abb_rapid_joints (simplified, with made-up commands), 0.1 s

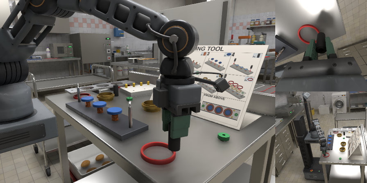R joints 62 47 69 0 65 -43, 324 -506 92, 0 0 -100, -33 -94 0, 26. Torso joints 519. Base. Camera 24 -754 273, 60 76 -24, 78 -62 -1
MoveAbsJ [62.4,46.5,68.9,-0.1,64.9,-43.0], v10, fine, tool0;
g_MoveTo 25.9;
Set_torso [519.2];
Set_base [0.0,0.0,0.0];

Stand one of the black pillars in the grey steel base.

MoveAbsJ [59.9,37.8,79.7,0.0,63.0,-40.5], v500, fine, tool0;
g_MoveTo 16.0;
